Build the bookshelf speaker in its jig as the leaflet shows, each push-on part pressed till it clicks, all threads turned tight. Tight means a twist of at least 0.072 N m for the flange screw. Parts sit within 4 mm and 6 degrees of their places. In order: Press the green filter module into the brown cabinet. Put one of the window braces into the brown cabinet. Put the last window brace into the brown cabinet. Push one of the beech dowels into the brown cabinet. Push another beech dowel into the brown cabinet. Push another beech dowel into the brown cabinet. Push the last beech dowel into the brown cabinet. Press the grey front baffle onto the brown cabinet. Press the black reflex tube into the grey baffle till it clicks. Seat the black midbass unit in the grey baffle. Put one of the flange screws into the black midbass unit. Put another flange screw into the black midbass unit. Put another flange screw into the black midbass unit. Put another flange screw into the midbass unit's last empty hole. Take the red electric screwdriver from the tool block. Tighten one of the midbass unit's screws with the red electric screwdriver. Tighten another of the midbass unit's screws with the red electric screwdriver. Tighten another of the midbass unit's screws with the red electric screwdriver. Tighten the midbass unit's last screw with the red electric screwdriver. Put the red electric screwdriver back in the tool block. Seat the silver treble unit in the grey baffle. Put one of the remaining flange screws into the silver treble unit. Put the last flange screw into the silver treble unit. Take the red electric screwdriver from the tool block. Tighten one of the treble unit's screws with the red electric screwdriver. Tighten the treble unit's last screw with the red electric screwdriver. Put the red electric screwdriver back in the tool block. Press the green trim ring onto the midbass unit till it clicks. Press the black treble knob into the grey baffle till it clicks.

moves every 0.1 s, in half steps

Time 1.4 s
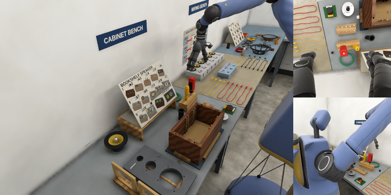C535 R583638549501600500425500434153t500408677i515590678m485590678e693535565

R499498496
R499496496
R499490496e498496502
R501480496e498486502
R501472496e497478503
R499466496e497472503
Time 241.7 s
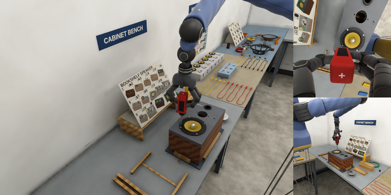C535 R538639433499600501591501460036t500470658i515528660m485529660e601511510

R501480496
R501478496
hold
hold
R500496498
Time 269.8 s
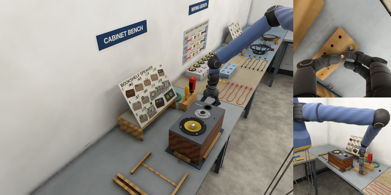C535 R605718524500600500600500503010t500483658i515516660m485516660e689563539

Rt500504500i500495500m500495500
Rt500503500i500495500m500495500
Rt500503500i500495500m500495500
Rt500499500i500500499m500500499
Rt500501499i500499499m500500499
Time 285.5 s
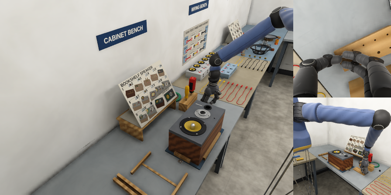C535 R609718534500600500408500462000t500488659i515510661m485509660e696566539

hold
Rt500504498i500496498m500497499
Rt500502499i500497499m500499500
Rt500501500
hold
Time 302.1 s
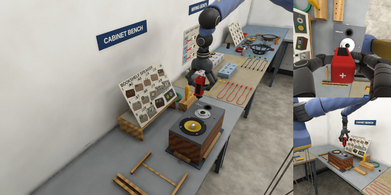C535 R566636465502600499581498442036t500471658i515529660m485529660e643512530

R498512500
R500516498
R501512496
hold
hold
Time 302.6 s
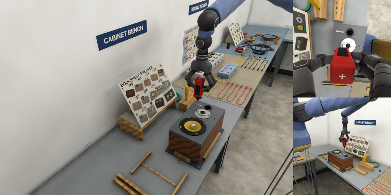C535 R565638466501600499581498442036t500471658i515528659m485529659e642514530

hold
hold
R504508499
R505508497
hold
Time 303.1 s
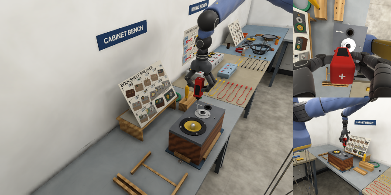C535 R565638466501600499581498442036t500471658i515528659m485529659e642514530

hold
R503508496
hold
hold
hold
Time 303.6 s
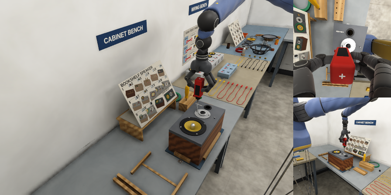C535 R565638466501600499581498442036t500471658i515528659m485529659e642514530

hold
hold
R503506496
hold
hold
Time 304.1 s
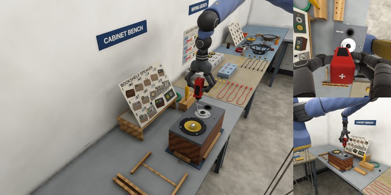C535 R565639466502600499581498442036t500471658i515528659m485529659e642514530

hold
hold
hold
hold
hold
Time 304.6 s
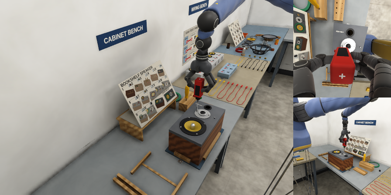C535 R565639466502600499581498442036t500471658i515528659m485529659e642515530

R503506496
hold
hold
hold
hold
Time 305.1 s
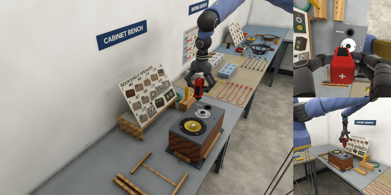C535 R565639466502600499581498442036t500471658i515528659m485529659e642515530

hold
hold
hold
R503506496
hold
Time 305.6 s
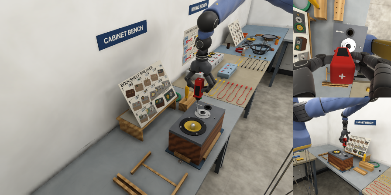C535 R565639466502600499581498442036t500471658i515528659m485529659e642515530

hold
hold
hold
hold
R503506494500500500500
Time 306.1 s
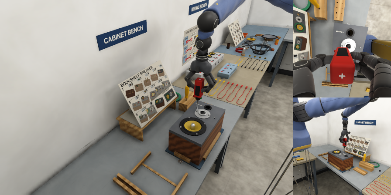C535 R565639466501600499582498443036t500471658i515528659m485529659e642515530

hold
hold
hold
R503500494
R503494496
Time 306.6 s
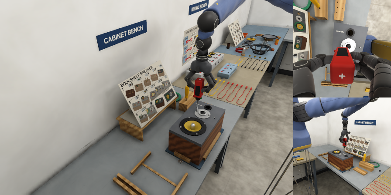C535 R565639466501600499583498444036t500471658i515528659m485529659e642515530

R503494496500500500500
R503492496500494500500
R503490496500494500500
R503486494500496500500
R501480494
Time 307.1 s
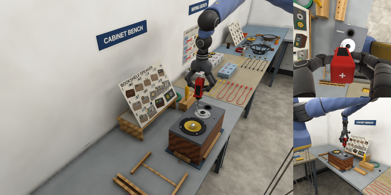C535 R566638466501600498585498448036t500471659i515529659m485529660e643514530

R501480496
R500486498500500498500t500520489i500484494e504492499
Re500494498
hold
hold
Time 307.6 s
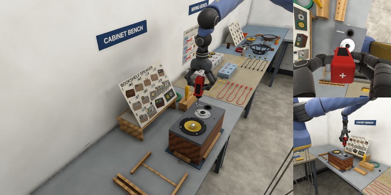C535 R566636466502600498585497448036t500471658i515529660m485529660e643512530

R508474491
R517452485
R538450468
R557466453502500502500e530488503
R561492450e523498506
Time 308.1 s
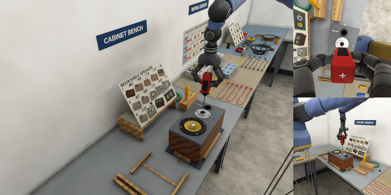C535 R575628459501600499585499448036t500471658i515529660m485529660e647508530

R552514456e509510506
R533532471e501522508
R515538486e498528510
R505526493e501522508
Re507508505
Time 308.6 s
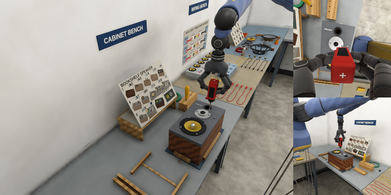C535 R580635454501600499585499448036t500471658i515529660m485529660e646512531

hold
hold
hold
hold
R500502498
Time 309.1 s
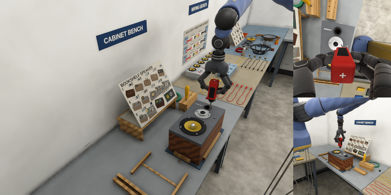C535 R581635454501600499585499448036t500471658i515529660m485529660e646512530

R500508498
R500514498
R500518498
R501512496
hold
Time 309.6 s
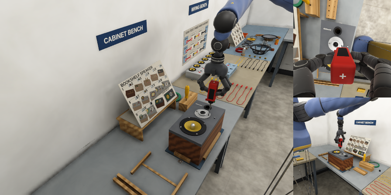C535 R581638454501600499585499448036t500471657i515529659m485529659e645514531

hold
hold
R502510498
hold
Rt500519491
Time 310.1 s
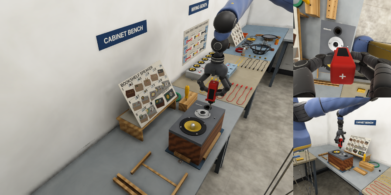C535 R581638454501600499585499448036t500471657i515529659m485529659e645514531

hold
hold
hold
hold
hold
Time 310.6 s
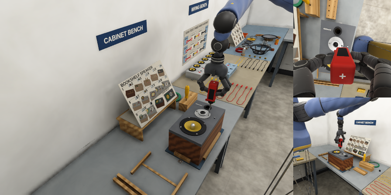C535 R581638454501600499585499448036t500471657i515528659m485529659e645514531

hold
hold
hold
R500508498
hold
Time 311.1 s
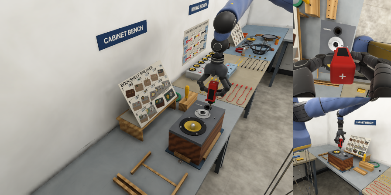C535 R580639454501600499585499448036t500471657i515528659m485529659e645514531

hold
hold
R503506496
hold
hold
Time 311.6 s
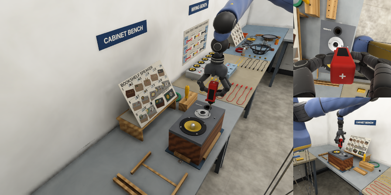C535 R581639454501600499585499448036t500471658i515528659m485529659e645514531

hold
R501506496
hold
hold
R503506496
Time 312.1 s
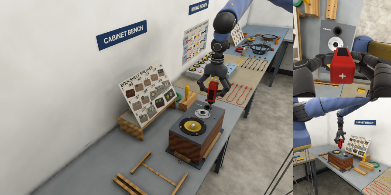C535 R581639454501600499585499448036t500471658i515528659m485529659e644515531

hold
hold
hold
hold
hold
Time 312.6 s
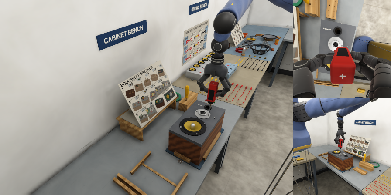C535 R581639454501600499586499448036t500471658i515528659m485529659e645515531

hold
hold
R502506498500502500500
hold
hold
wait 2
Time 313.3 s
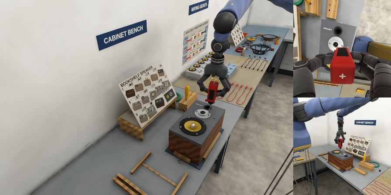C535 R581639454501600499586499449036t500471658i515528659m485529659e645515531

R501500496
R501496496
R501494496500498500500
R503492496500494500500
R503490496500494500500
R501488496500496500500
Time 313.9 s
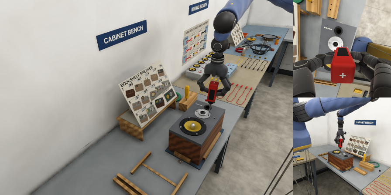C535 R581639454501600499588498453036t500471658i515529660m485529660e645515531

R501482496
R501480496
R501484496
Re510496502
hold
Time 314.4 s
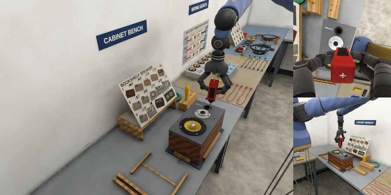C535 R581636454501600499589498454036t500471658i515529660m485529659e646513531

hold
R502474502
R500454510
R500452535
R500466559500502500500e565502511
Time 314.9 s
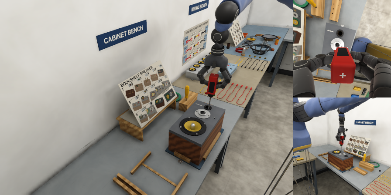C535 R581629460501600499588498453036t500471658i515529660m485529659e652510531

R498486585500504500500e574516517
R495506599502504500500e570528518
R494518605502504500500e564538517
R494524605502504500500e556536514
R496526605502504500500e555536513
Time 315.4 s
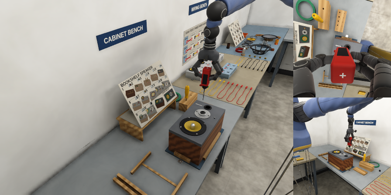C535 R579633487501600498587498450036t500471658i515529660m485529659e669517535

R497526603504506501500e543532509
R497526603504506501500e537530508
R497524603e533530508
R496526605502504500500e525526506
R496528605502506500500e517524505
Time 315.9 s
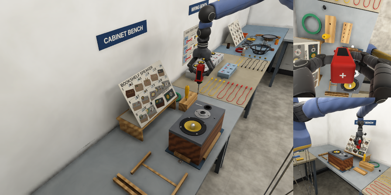C535 R578641516502600497584497446036t500471658i515529660m485529659e678524537

R494526605e511520504
R495526603504504501500e506516503
R497530601504506501500e497518504
R496538597e493516503
R495552586504504503500
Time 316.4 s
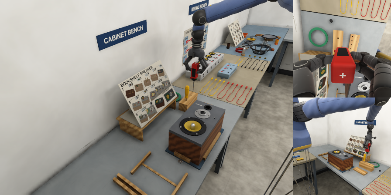C535 R577651544501600498582497443036t500471658i515529660m485529659e678528538

R496562568
R497558542e483534505
R499550516e487542506
R500526500e491534505
R501506494e498514502
